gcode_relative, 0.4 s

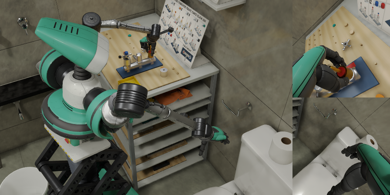R 361 -468 933, 0 0 -100, 100 0 0, 96, tips 15 -12 123, 21 106 124, 4 106 125, -13 107 122, -28 104 102. L 620 238 931, 0 0 -100, -24 -97 0, 24, tips 14 -26 124, 23 -64 125, 6 -65 125, -11 -43 56, -22 -42 51. Base. Camera -407 -1041 2045, 45 59 -67, 77 -63 -4

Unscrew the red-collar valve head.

T2 G91 G1 X0.0 Y0.0 Z0.0 A0.0 B0.0 C0.0 S27.5
T2 M100 (thumb) -6.6 36.1 13.2
T2 M100 (index) 2.6 -20.9 7.1
T2 M100 (middle) 0.9 -17.7 7.2
